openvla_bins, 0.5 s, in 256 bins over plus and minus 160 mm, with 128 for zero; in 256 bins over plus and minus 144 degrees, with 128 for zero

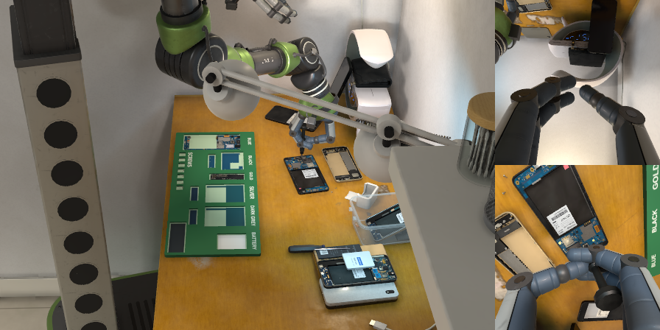R 143 -43 1775, -15 79 60, -97 -24 7, 0, tips 0 4 125, 12 -2 128, -12 3 128. L 95 -357 1783, 76 57 31, 8 -55 83, 4, tips 0 11 146, 12 -10 147, -12 -10 147. Base. Camera 1054, 0 -81 -58

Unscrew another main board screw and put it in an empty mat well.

119 133 122 128 174 161 0 128 128 128 128 128 128 128 128 128 128 128 128 128 128 128 9 128 128 128 128 128 128 128 128 128 128 128 128
